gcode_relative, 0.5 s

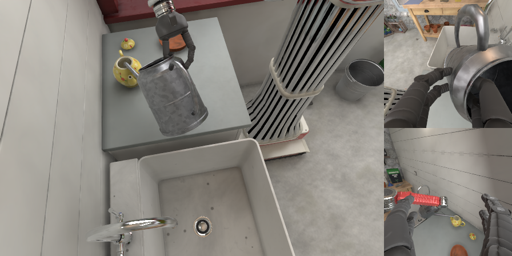R 446 -172 1561, 73 64 -24, 67 -74 7, 126, tips 18 -74 147, 18 74 147, -18 74 147, -18 -74 147. L 583 193 1176, -22 70 -68, 97 20 -11, 0, tips 18 16 145, 18 2 143, -18 -2 144, -18 11 143. Camera 626 667 1713, -4 -44 -90, -98 17 -4

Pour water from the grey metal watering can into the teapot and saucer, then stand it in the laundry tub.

T2 M100 (thumb) -0.6 -0.1 -1.0
T2 M100 (index) 0.0 0.0 1.1
T2 M100 (middle) 0.0 0.0 -0.1
